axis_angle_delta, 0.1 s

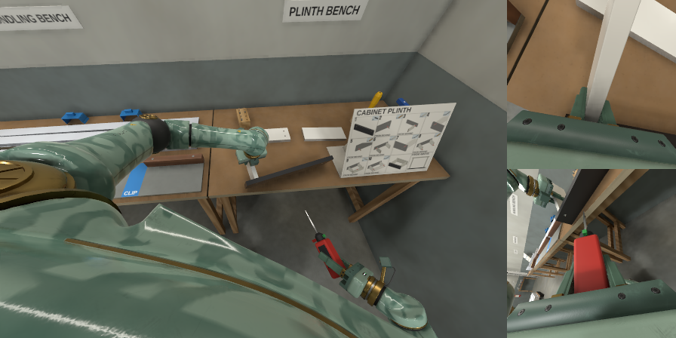R 273 -151 48, 36 84 -41, 54 -54 -64, 42. L 491 241 78, 24 26 -94, 71 -71 -2, 18. Base. Head 25 55. Camera 96 31 668, 51 24 -82, 43 -90 0

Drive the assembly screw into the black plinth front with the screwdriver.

right position: 0.0 0.0 0.1; rotation: 0.57 -0.82 -0.07 0.1; gripper: 3.2
left position: -0.8 -0.8 0.8; rotation: 0.72 -0.68 -0.12 8.4; gripper: 0.0
base: 0.0 0.0 0.0
